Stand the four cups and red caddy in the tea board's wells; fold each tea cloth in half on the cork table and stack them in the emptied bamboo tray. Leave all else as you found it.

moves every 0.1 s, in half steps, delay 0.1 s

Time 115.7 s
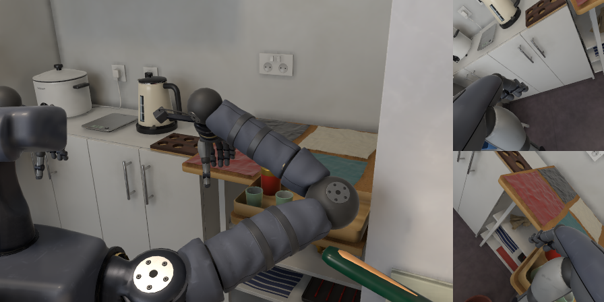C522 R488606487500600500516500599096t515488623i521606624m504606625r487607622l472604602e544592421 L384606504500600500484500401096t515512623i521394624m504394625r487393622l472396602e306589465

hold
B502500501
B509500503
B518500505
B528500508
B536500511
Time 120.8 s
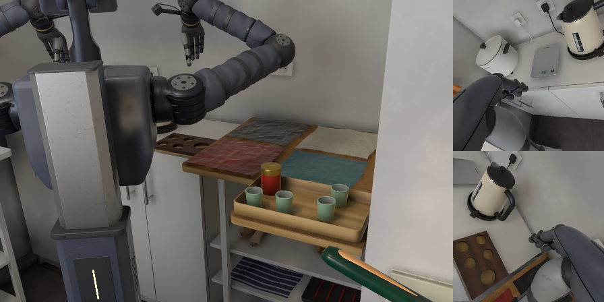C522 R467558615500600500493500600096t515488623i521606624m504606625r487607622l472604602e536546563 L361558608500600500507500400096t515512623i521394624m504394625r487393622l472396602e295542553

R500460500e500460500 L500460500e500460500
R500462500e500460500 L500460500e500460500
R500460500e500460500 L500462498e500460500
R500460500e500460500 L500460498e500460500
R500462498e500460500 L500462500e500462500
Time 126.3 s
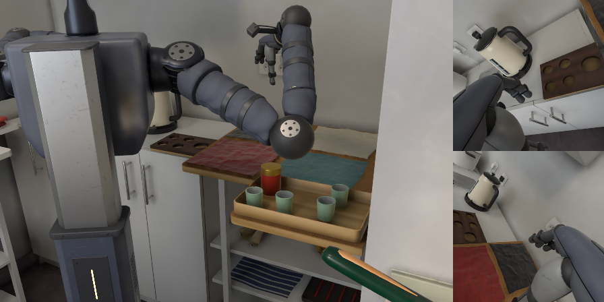C522 R527560558491594533475466591096t515488623i521606624m504606625r487607622l472604602e532578465 L426593598500600499483499401073t515497624i523409626m506410625r490460566l479461560e342539590

B500500463
R500500498 L502500500 B500500457
B500500450
R502500498 B500500444
B500500439
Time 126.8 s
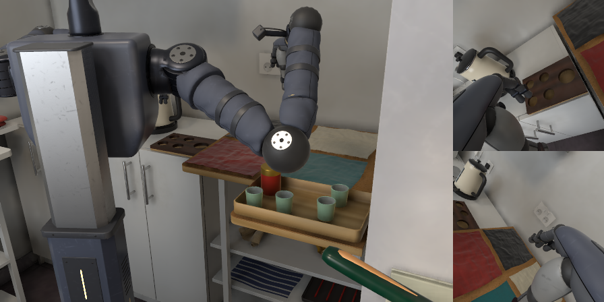C522 R537560537497594534491466594096t515488623i521606624m504606625r487607622l472604602e525578445 L444593595500600499466499406073t515497624i523409626m506410625r490460566l479461560e360539601

B500500434
B500500430
L500498500 B500500426
L500498500502502500500 B500500423
B500500420
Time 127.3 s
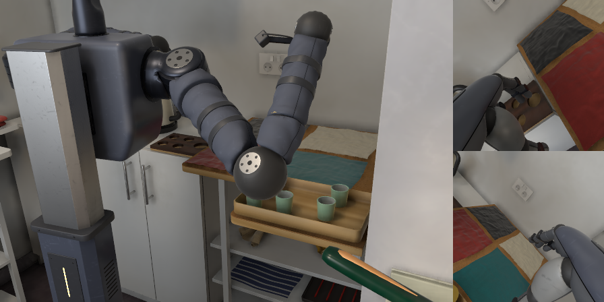C522 R544560504506594534517466593096t515488623i521606624m504606625r487607622l472604602e508578418 L470593584500600500442500419073t515497624i523409626m506410625r490460566l479461560e391539612

R498500498500502500500 L500500498500500500500 B500500418
B500500416
B500500416
B500500417
R500500500 B500500418
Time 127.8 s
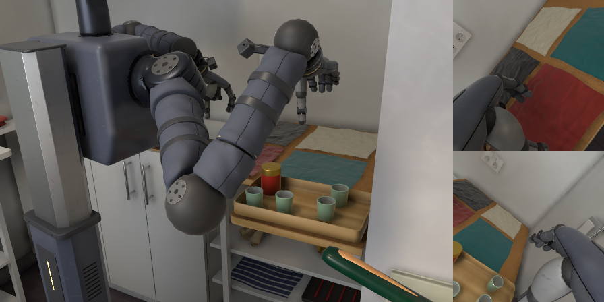C522 R541560464516594530545466582096t515488623i521606624m504606625r487607622l472604602e480578393 L496593563500600500419500441073t515497624i523409626m506410625r490460566l479461560e429539615

B500500419
B500500422
B500500425
B500500429
B500500433
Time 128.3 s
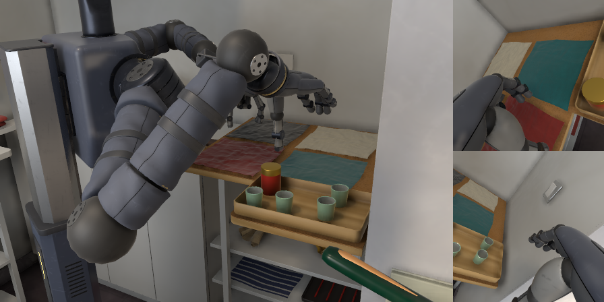C522 R527560429524594524567466566096t515488623i521606624m504606625r487607622l472604602e448578380 L512593537500600500406500466073t515497624i523409626m506410625r490460566l479461560e463539606

L500500502 B500500439
B500500444
B500500450
R500500502 B500500456
L498500502 B500500464
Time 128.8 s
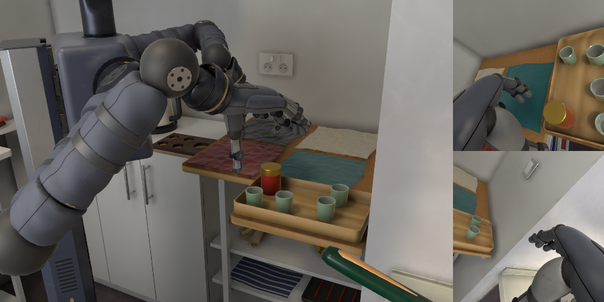C522 R511560408529594519579466551096t515488623i521606624m504606625r487607622l472604602e424578376 L519593517500600500401500486073t515497624i523409626m506410625r490460566l479461560e485539594

R502498502 B500500471
R502498502500498500500 L500500502 B500500478
B500500485
R502500502 L500500502 B500500493
hold
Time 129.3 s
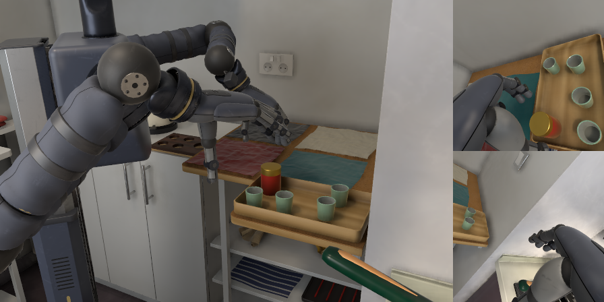C522 R505560401530594517582466545096t515488623i521606624m504606625r487607622l472604602e416578375 L521593510500600500400500494073t515497624i523409626m506410625r490460566l479461560e492539589

hold
hold
hold
hold
L498506496t500496500i500504500m500504500
L495514490500498500500t500485500i500507500m500507499r500500498l500500499
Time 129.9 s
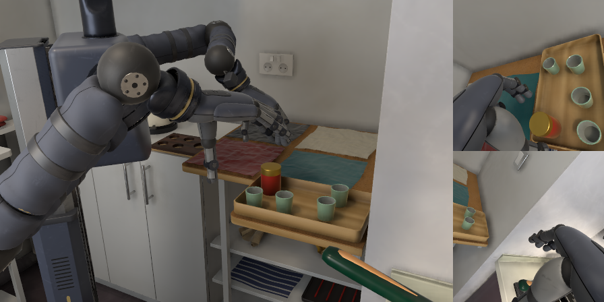C522 R505560402530594517582466545096t515488623i521606624m504606625r487607622l472604602e416578375 L521593509500600500400500494071t515496624i523410626m506411625r490460566l479461560e492540589

L491522484500496500500t500497500i500502500m500503500r500500499
L487530477500496500500t500486499i500507500m500507499r500500499
L485538473500496500500t500505500i500499500m500499501r500500501
L484542469500494500500i500499500l500500501
L483546471500494500500
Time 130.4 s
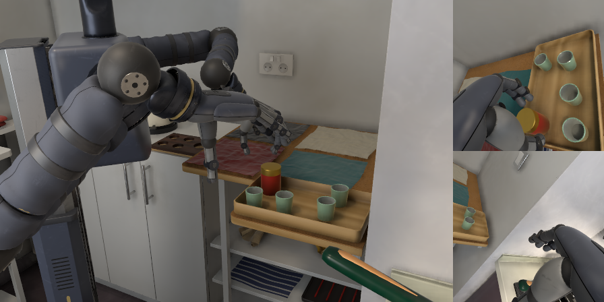C522 R505560402530594517582466545096t515488623i521606624m504606625r487607622l472604602e416578375 L517602503500600500401500489060t515490625i523415626m506415626r490460566l479461559e496545581

L485550475500494500500
L489554479e510526470
Re500500500 L491556484500498500500
L495554490
L496554494
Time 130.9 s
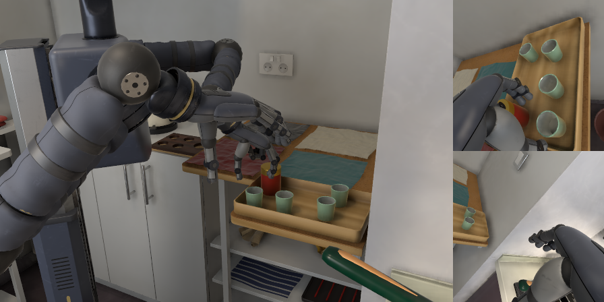C522 R505560402530594517582466545096t515488623i521606624m504606625r487607622l472604602e416578375 L515616498500600500401500486064t515493625i523414626m506414626r490460566l478461560e498553574

L498552500
L500544500
L500532500
L500522500
L500510500
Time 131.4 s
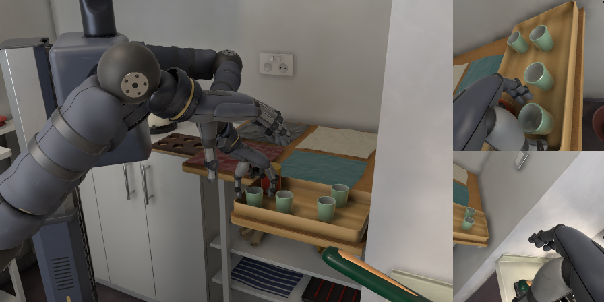C522 R505560402530594517582466545096t515488623i521606624m504606625r487607622l472604602e416578375 L515626497500600500401500487065t514494624i523414626m506414626r490460566l478461560e498559573

Lt501499500
hold
hold
L498504502t501494500i500504500m500505500
L498500502
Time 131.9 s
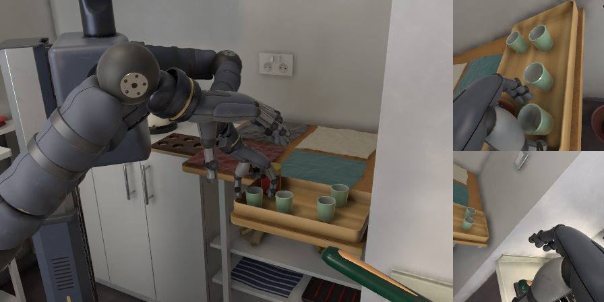C522 R505560402530594517582466545096t515488623i521606624m504606625r487607622l472604602e416578375 L514626497499600500401499486063t514493624i523415626m506415626r490460566l478461560e498559573

Li500504500m500505500
Lt501494501i500505500m500506500
L500498500500500498500t500495500m500506499
Li500505500m500506500
Lt500496500i500505500m500505500
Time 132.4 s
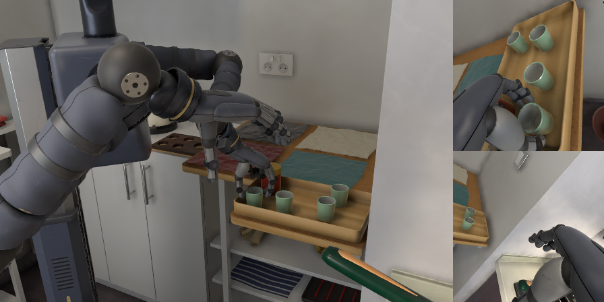C522 R505560402530594517582466545096t515488623i521606624m504606625r487607622l472604602e416578375 L514626497500600500401500486046t515484624i523422626m506425625r490460566l478461560e498559572

Lt500496500i500505500m500505500
Lt500496500i500506500m500506500
Lt500496500i500506500m500505500
Lt500501500i500506500m501500500
Lt500496499i500502499m500502499
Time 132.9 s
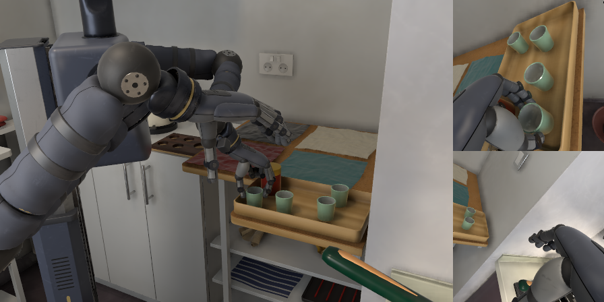C522 R505560402530594517582466545096t515488623i521606624m504606625r487607622l472604602e416578375 L514626497500600500401500486038t515482625i524429626m506430626r490460566l478461560e498559572

Lt501489498i500503499m500504498r500500498l501500498
Lt501484498i500504499m500506498r500500497l501500497
Lt501489498m500505498r500500497
Li499506499m500506499r500500497l501500497
Lt500490498m500506498r500500497
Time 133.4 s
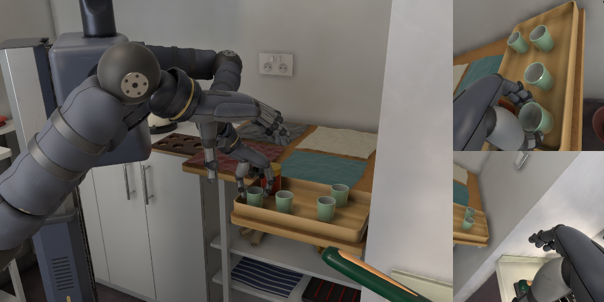C522 R505560402530594517582466545096t515488623i521606624m504606625r487607622l472604602e416578375 L514626497500600500401500486036t515480624i524429626m506431625r490460563l479461557e498559572

Lt500489498r500500497l500500498
Lr500500497l500500498
L498500500t500488498l500500498
Lr500499497l500499498
Ll500499498
Lt501487498m500506498
Li499506498r499499499l500499499
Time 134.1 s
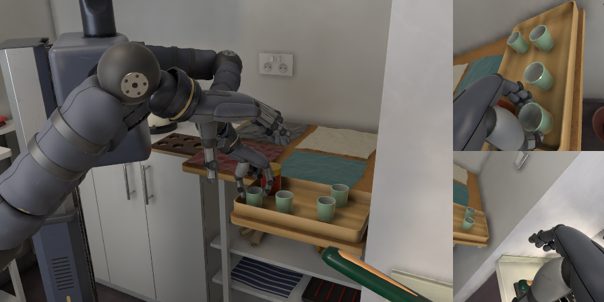C522 R505560402530594517582466545096t515488623i521606624m504606625r487607622l472604602e416578375 L514626497500600500401500486036t515480624i524429626m507431625r490459557l479460552e498559572

L500492502i499507498l500499499
L500478502t501486498m499507498r500499499
L500458500r500499499l500499499
L500438500r500498499e502464502
L501422512t501485497m500507498e499450516
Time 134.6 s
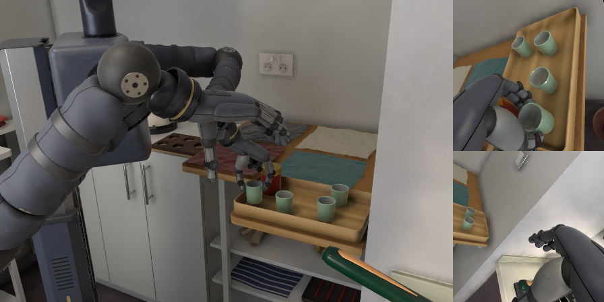C522 R505560402530594517582466545096t515488623i521606624m504606625r487607622l472604602e416578375 L514618498500600500401500486035t515480624i523429625m506431625r490458556l478458551e498555573

L506414532e492446538
Re498500500 L513430559e479454565
L520458587500498500500
L523484603500496500500
L525496607500496500500
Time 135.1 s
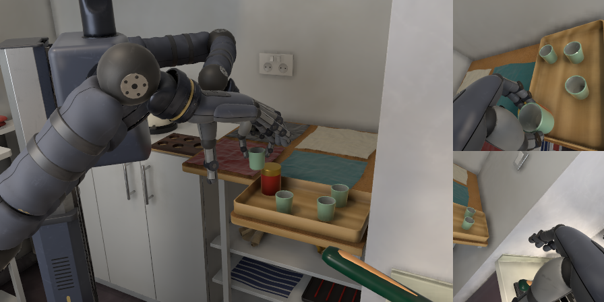C522 R505560402530594517582466545096t515488623i521606624m504606625r487607622l472604602e416578375 L518603515500600500401500485035t515480624i523429625m506431625r490457556l478458551e491545592

L525500605500496500500e439494593
L523500605500496500500e431492589
L523500605e426496582
L523500605500498500500e424500572
L521500607500496500500e420498568
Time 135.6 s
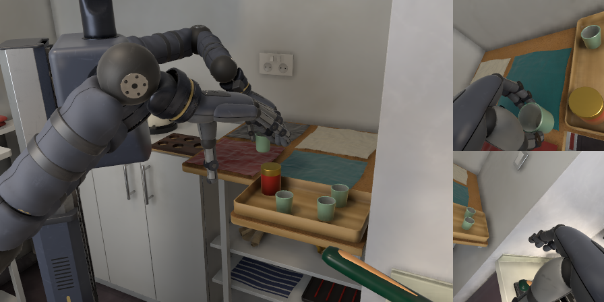C522 R505560402530594517582466545096t515488623i521606624m504606625r487607622l472604602e416578375 L524603544500600500402500482035t515480624i523429625m506431625r490457556l478458551e472544616

L515502609500496500500e417500562
L507500608500496500500e413502556
L499500606e414502546
L489500606502496500500e410504544
Re500500502 L479500605e404506537
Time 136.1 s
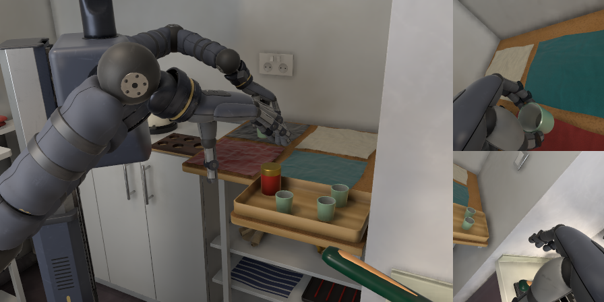C522 R505560402530594517582466545096t515488623i521606624m504606625r487607622l472604602e415578375 L525603574500600500402500479035t515480624i523429625m506431625r490457556l478458551e448545630

L469504603500496500500e402506529
L459504600500496500500e395510525
L449500594500496500500e393508517
L439502589500496500500
L432504583500496500500
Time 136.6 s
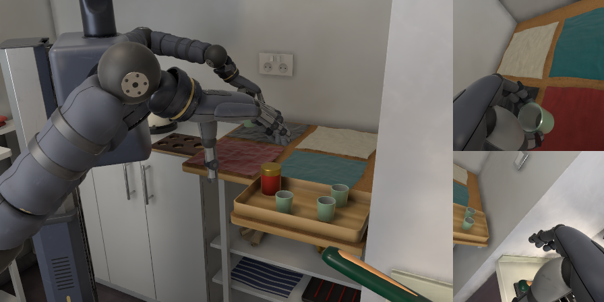C522 R505560402530594517582466545096t515488623i521606624m504606625r487607622l472604602e416578375 L512604600500600500403500475035t515480624i523429625m506431625r490457556l478458551e419547636

L424504576
L418504570500496500500
L416504568t500485497
L415504564
L413504562500496500500e396514457
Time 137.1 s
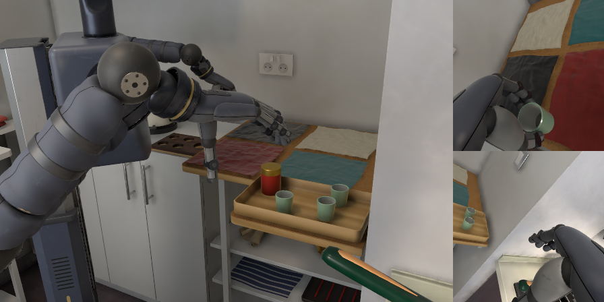C522 R505560402530594517582466545096t515488623i521606624m504606625r487607622l472604602e416578375 L490605619500600500404500473035t515480624i523429625m506431625r490457556l478458551e388550630

L413504562e402518451
L413506564500496502500e414514450
L413510564500496502500e425504448
L415514564e433504449
L417520564e442504451
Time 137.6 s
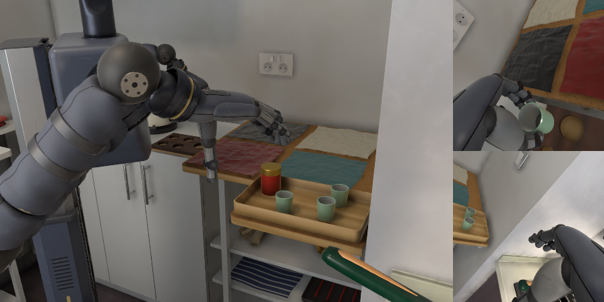C522 R505560402530594517582466545096t515488623i521606624m504606625r487607622l472604602e416578375 L466607636500600500405500470035t515480624i523429625m506431625r490457556l478458551e365553615

L419530564e454502458
L423538564e468506466
L425546564e475512473
L439552553e483512481
L460562534e492512492
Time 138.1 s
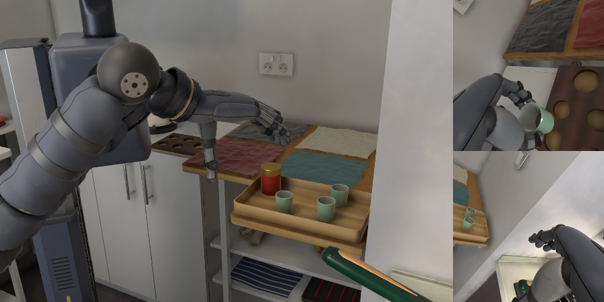C522 R505560402530594517582466545096t515488623i521606624m504606625r487607622l472604602e416578375 L446619653500600500405500470035t515480624i523429625m506431625r490457556l478458551e356555607

L479560517e502516500
L492546508e506512504
L498528502
L500512500502498500500
hold
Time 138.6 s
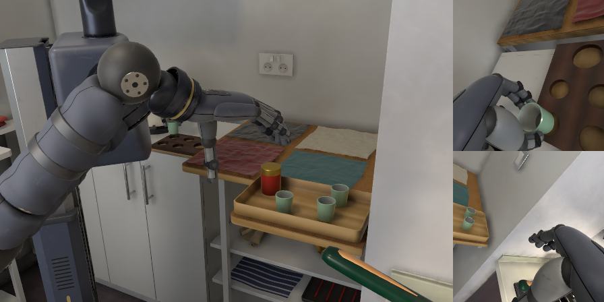C522 R505560402530594517582466546096t515488623i521606624m504606625r487607622l472604602e416578375 L443629655500600500405500469035t515480624i523429625m506431625r490457556l478458551e357557607

L500498498500500500500
hold
hold
L502502500
L504506500
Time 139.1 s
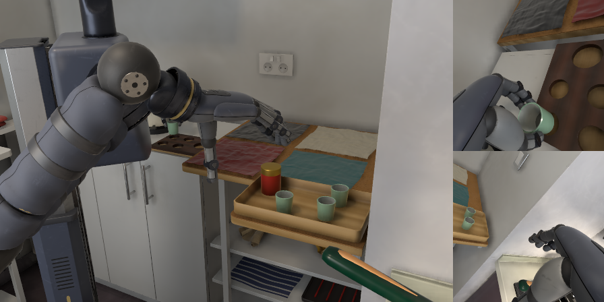C522 R505560402530594517582466545096t515488623i521606624m504606625r487607622l472604602e416578375 L443630655500600500405500469035t515480624i523429625m506431625r490457556l478458551e357557607

L504510500
L502510500
L500510500
L500510500
L500508500
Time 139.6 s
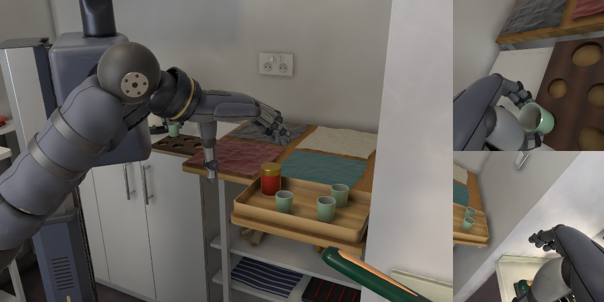C522 R505560402530594517582466545096t515488623i521606624m504606625r487607622l472604602e416578375 L443632655500600500405500469035t515480624i523429625m506431625r490457556l478458551e358558608

L500508500
L500508500
L500506500
L498506500
hold
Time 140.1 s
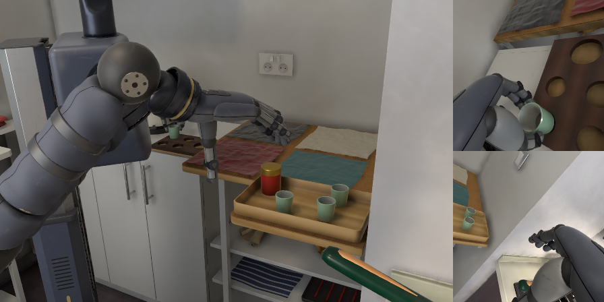C522 R505560402530594517582466545096t515488623i521606624m504606625r487607622l472604602e416578375 L443634655500600500405500469035t515480624i523429625m506431625r490457556l478458551e358558608

L500504500
L500504500
L500504500
L500504500
L500504500
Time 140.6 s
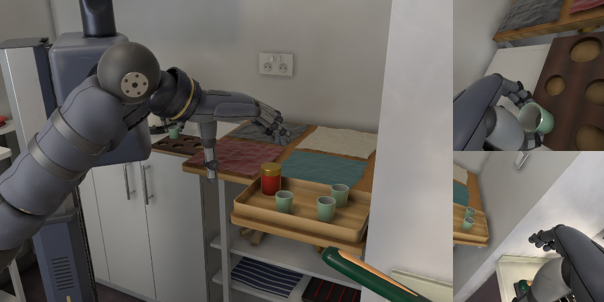C522 R505560402530594517582466545096t515488623i521606624m504606625r487607622l472604602e416578375 L443636655500600500405500469035t515480624i523429625m506431625r490457556l478458551e358558609

L500504500
L500506500
L500508500
hold
L500500500
hold
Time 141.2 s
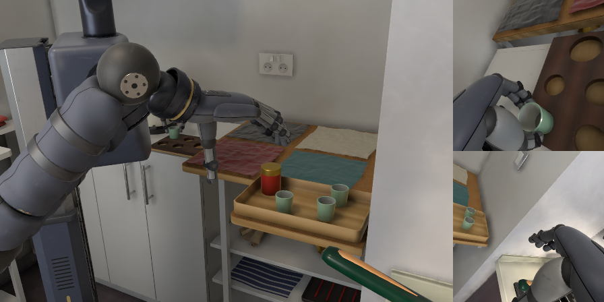C522 R505560401530594517582466545096t515488623i521606624m504606625r487607622l472604602e416578375 L443636655500600500405500469035t515480624i523429625m506431625r490457556l478458551e359558609

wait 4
Lt500492499i499504500m500504499
Lt500499500i500501500m500501500
Lt500501500i500499500m500499500
Lt500502500i500497500m500497500
Lt500503500i500496500m500496500
Lt500507500i500493500m500490500r500501502l500501501
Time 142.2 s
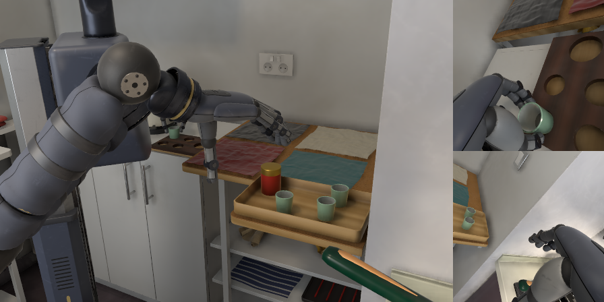C522 R505560402530594517582466545096t515488623i521606624m504606625r487607622l472604602e416578375 L443636655500600500405500469041t515483624i523426625m506428625r490457556l478458551e359558609

Lt500509500i500490500m500488500r500502504l500502504
Lt500506500r500503505l501502506
Lm500495500r500501506l500501504
Ll500500502
Lr500500504l500500502
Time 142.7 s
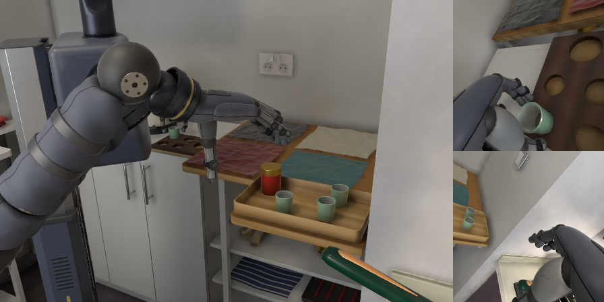C522 R505560402530594517582466545096t515488623i521606624m504606625r487607622l472604602e416578375 L443636655500600500405500469060t514491625i523416625m506416625r490459563l478460556e359558609

Lr500500502
Lr500500502
Lr500500501l501500501
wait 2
L500486500t501502500i500498500m500498500l500501501
L500468500
L498446498i500498500
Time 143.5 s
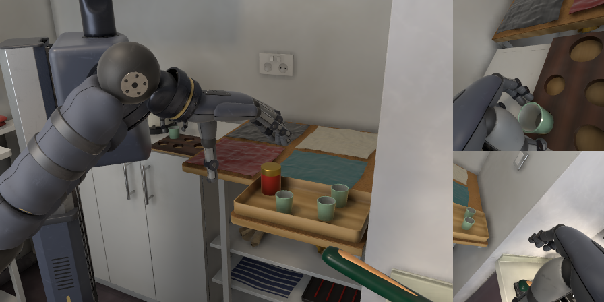C522 R505560402530594517582466545096t515488623i521606624m504606625r487607622l472604602e416578375 L443634655500600500405500469062t515492625i523415625m506415625r490460566l479461559e358557608

L500428496t500501500
L513414487e489486489
L529410471
L550432452
L569460435
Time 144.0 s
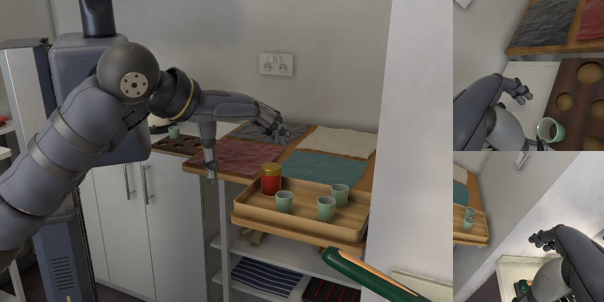C522 R505560402530594517582466545096t515488623i521606624m504606625r487607622l472604602e416578375 L447613651500600500405500469064t515493625i523414625m506414625r490460566l478461559e356552607

L580478428e532494534
L582486426e542502540
L582488428500500498500e550500545
L582488428e562500549
L584490428498502500500e573500554
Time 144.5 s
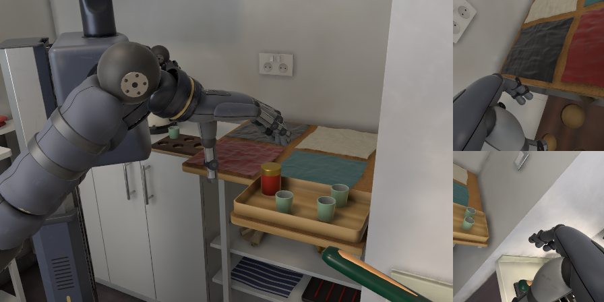C522 R505560402530594517582466545096t515488623i521606624m504606625r487607622l472604602e416578375 L469608632500600501405500469064t515493625i523414625m506414625r490460566l478461559e368551619

L586492430498504500500e589498555
L588494432500506500500
L588494432500506498500
L588494432500506498500
L588494432500506500500
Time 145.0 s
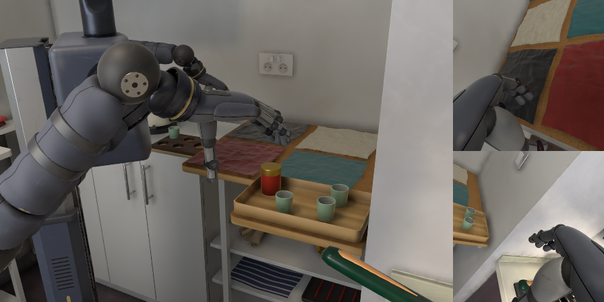C522 R505560402530594517582466545096t515488623i521606624m504606625r487607622l472604602e416578375 L493606613500600500404500474064t515493625i523414625m506414625r490460566l478461559e396549632

L586494432500506500500
L584494430500506500500
L578494426500506500500
L574494420500506498500e619488490
L566496413500506498500e613486484
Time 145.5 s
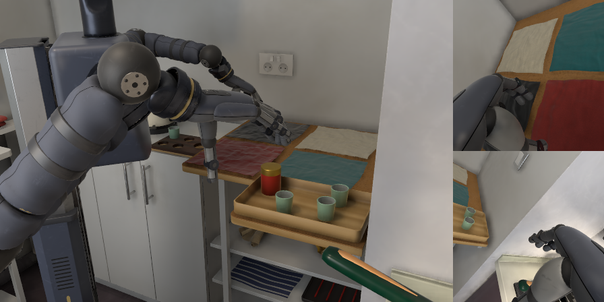C522 R505560402530594517582466545096t515488623i521606624m504606625r487607622l472604602e416578375 L516604594500600500402500479064t515493625i523414625m506414625r490460566l478461559e429547635

L559496407500506500500e607490477
L549496402500504500500e606496469
L541496400e602496461
L533498396500502498500e601494451
L525500393500502500500e593498449
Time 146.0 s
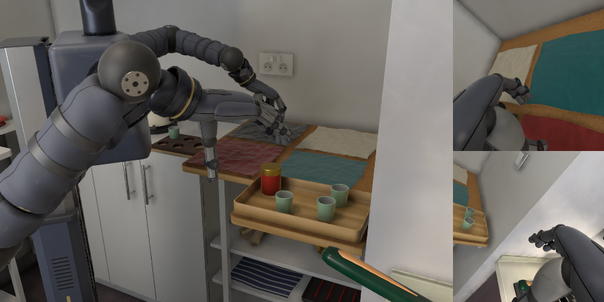C522 R505560402530594517582466546096t515488623i521606624m504606625r487607622l472604602e416578375 L530603568500600500401500483064t515493625i523414625m506414625r490460566l478461559e458545625

L518496391500502500500e589498440
L510498390e583498436
L503500392500502500500e578500430
L499500392e572500426
L496498390e568504419
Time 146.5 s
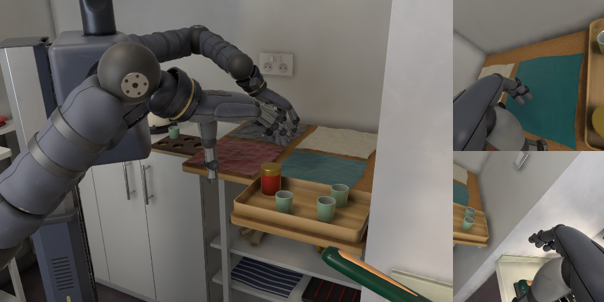C522 R505560402530594517582466545096t515488623i521606624m504606625r487607622l472604602e416579375 L534603538500600501401500485064t515493625i523414625m506414625r490460566l478461559e481545607

L496498390498502500500e563504411
L494500390e555502411
Re500502500 L493502392500502500500e549502402
L495504392e543506402
L495514396500502498500e535512400
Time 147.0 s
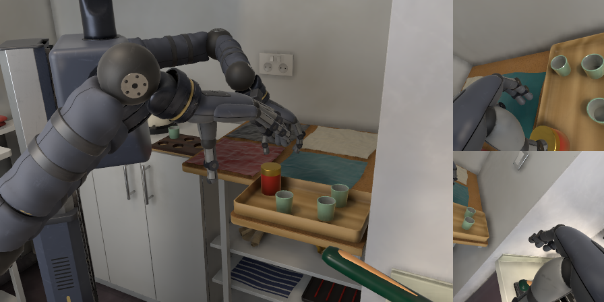C522 R505560402530594517582466545096t515488623i521606624m504606625r487607622l472604602e416578375 L533603508500600500401500486064t515493625i523414625m506414625r490460566l478461559e496545581

L494546414e526528415
L497572436e513558435
L498582466e500592470
L499578490e488600493
L500562502e486580503
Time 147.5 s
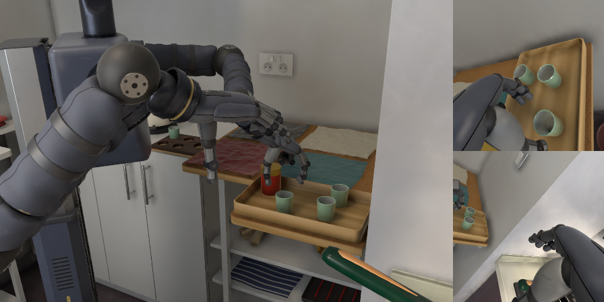C522 R505560401530594517582466545096t515488623i521606624m504606625r487607622l472604602e416578375 L532618490500600501401500487064t515493625i523414625m506414625r490460566l478461559e499563567

L500542504e486560505
L500520502
hold
hold
hold
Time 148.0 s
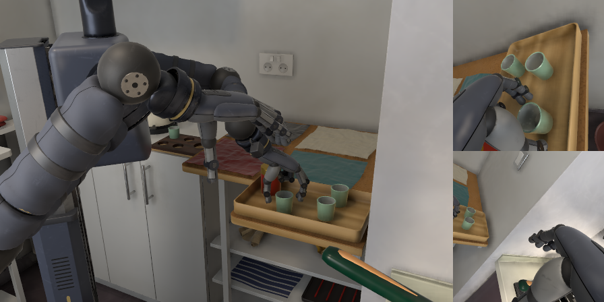C522 R505560402530594517582466545096t515488623i521606624m504606625r487607622l472604602e416578375 L532626490501600500401501486064t515493625i523414625m506414625r490460566l478461559e497571567

Lt500496500i500504500m500504500
Li500505500m500505500
Lt500496500i500505500m500505500
Lt500496500i500505500m500505500
Lt500496500i500505500m500505500
Lt500496500i500505500m500505500
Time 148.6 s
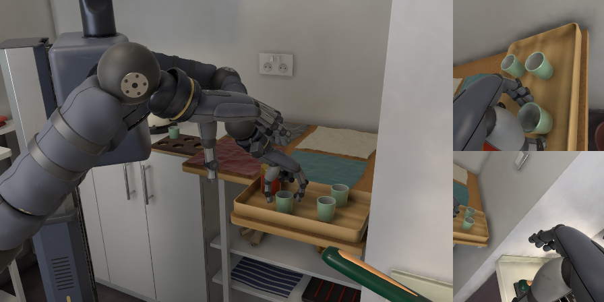C522 R505560402530594517582466545096t515488623i521606624m504606625r487607622l472604602e416578375 L532626490501600500401501487052t515488625i523421625m506420625r490460566l478461559e497571567

Lt500496500i500505500m500505500
Lt500496500i500505500m500505500
Lt500496500i500505500m500505500
Lt500496500i500505500m500505500
Lt500499500i500501500m500505500
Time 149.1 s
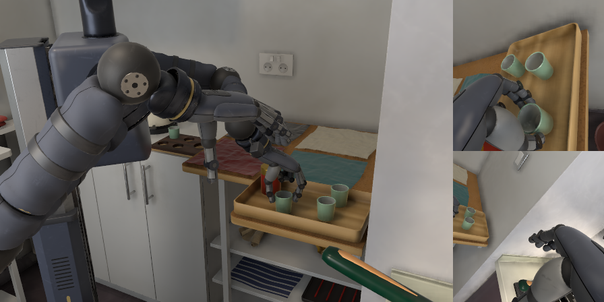C522 R505560402530594517582466545096t515488623i521606624m504606625r487607622l472604602e416578375 L532626490501600500401501487040t515482625i524428626m506428626r490460566l478461559e497571567

Lt500498500i500501500m500501500
Lt500492499i500503499m500502499r500500499l501500499
Lt500486498i499506499m500504498r500500497l501500497
Lt501484497i499507498m500507497
Lr500500497l501500497
Lt501485497i499509498m500508498r500500497l501499498
